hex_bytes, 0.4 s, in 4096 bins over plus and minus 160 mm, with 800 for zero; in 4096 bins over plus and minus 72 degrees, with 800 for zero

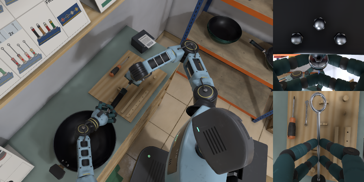R 64 913 553, -3 92 40, 82 25 -51, 0, tips 18 -8 131, 19 8 131, -19 8 131, -19 -8 131. L -47 976 406, 55 37 75, -81 0 59, 19, tips 19 18 108, 19 -18 107, -19 -4 107, -19 4 106. Base. Camera 1090, 8 88 46, 100 -9 0

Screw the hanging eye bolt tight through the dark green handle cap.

6E07F97FF800800800FFF800800800800800800800800800800800800800800800800800800F5C800800800800800800800800800800800800800800800
